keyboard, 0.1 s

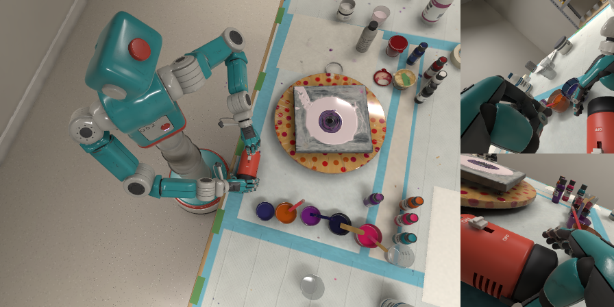R -36 1022 250, 30 79 54, 94 -15 -31, 63, tips 10 -19 75, 14 79 76, 3 79 77, -8 79 75, -19 77 61. L -17 918 301, 6 90 -44, -34 43 84, 0, tips 14 -29 53, 12 -29 81, 4 -29 49, -7 -26 44, -15 -25 39. Camera 1073, -8 95 31, 100 8 0

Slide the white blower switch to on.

R> a5 r15 s8 x1
